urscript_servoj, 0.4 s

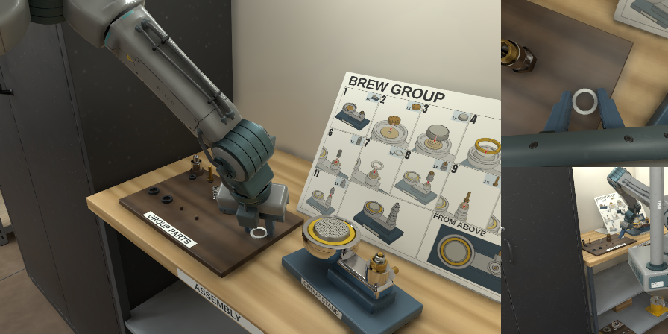R joints -45 59 -49 105 95 55 64, 609 161 27, 25 38 -89, 84 -55 0, 32. Torso joints 574. Camera 412 -429 468, 26 85 -45, 96 -29 0
servoj([-0.7786, 1.0266, -0.8629, 1.8410, 1.6560, 0.9587, 1.1214])
rq_move(181)
set_torso([0.574])

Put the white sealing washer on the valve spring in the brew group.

servoj([-0.7823, 1.0138, -0.8694, 1.8442, 1.6425, 0.9592, 1.1319])
rq_move(192)
